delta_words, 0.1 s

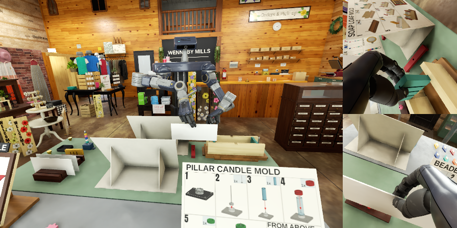R 113 328 826, 33 94 -7, -20 -1 -98, 0, tips 15 40 123, 22 51 125, 7 51 125, -10 42 56, -22 42 51. L 268 430 997, -2 92 -39, 99 -4 -15, 10, tips 15 -33 124, 24 -58 125, 6 -57 125, -10 -43 56, -22 -42 51. Base. Camera 1446, -1 30 95, 100 3 0

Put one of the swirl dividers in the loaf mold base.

R right 0 open 1t504535480i497482491m497483489r500500501l500500500 L down 18 near 1 close 10t499490497i500503499m500507497r500500500l501501500 B500500500
